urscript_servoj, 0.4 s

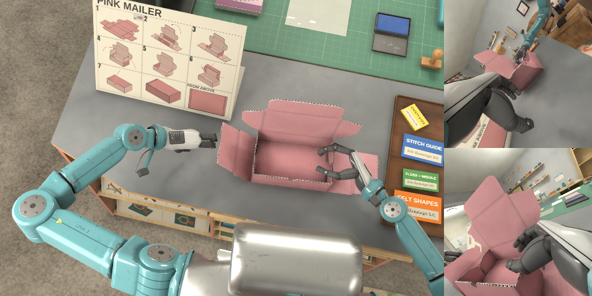R joints 29 47 -41 110 107 -15 16, 488 -78 69, -2 97 -23, 99 6 13, 30, tips 15 25 125, 21 70 125, 4 70 126. L joints 53 80 -58 113 127 -35 -74, 458 258 57, 30 -28 -91, -25 90 -36, 59, tips 15 -10 124, 21 -84 125, 4 -83 125. Torso joints 262. Base. Camera -19 97 1283, 37 8 -93, 22 -97 1
servoj([0.4991, 0.8178, -0.7187, 1.9122, 1.8638, -0.2551, 0.2718]) # right
rq_move(175) # right
set_thumb([0.015, 0.025, 0.125]) # right
set_index([0.021, 0.070, 0.125]) # right
set_middle([0.004, 0.070, 0.126]) # right
servoj([0.9243, 1.3942, -1.0154, 1.9736, 2.2206, -0.6181, -1.2906]) # left
rq_move(99) # left
set_thumb([0.015, -0.010, 0.124]) # left
set_index([0.021, -0.084, 0.125]) # left
set_middle([0.004, -0.083, 0.125]) # left
set_torso([0.262])
set_base([0.000, 0.000, 0.0000])

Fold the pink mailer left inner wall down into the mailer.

servoj([0.4735, 0.7932, -0.6993, 1.8929, 1.8898, -0.2752, 0.2362]) # right
rq_move(169) # right
set_thumb([0.010, 0.022, 0.124]) # right
set_middle([0.002, 0.069, 0.126]) # right
servoj([0.9441, 1.3310, -0.9885, 2.0370, 2.2294, -0.5352, -1.2086]) # left
set_thumb([0.014, -0.010, 0.124]) # left
set_index([0.022, -0.083, 0.125]) # left
set_base([0.000, 0.000, -0.0001])
